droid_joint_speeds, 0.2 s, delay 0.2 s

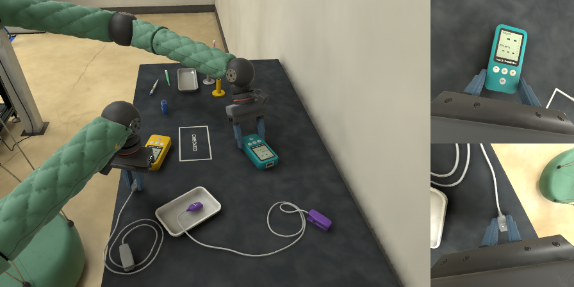R joints 55 57 -60 118 73 -98 -16, 666 -293 871, 0 0 -100, -95 31 0, 19. L joints 76 9 -78 58 85 -64 -27, 1004 -143 870, 15 -45 -88, -94 -33 0, 65. Torso joints 649. Camera 818 -920 1520, 7 76 -64, 100 -9 0

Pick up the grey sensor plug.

[0.27, 0.00, 0.06, 0.01, 0.26, -0.18, -0.10, 1.00, 0.00, 0.00, 0.00, 0.00, 0.00, 0.00, 0.00, 0.50, -0.001]
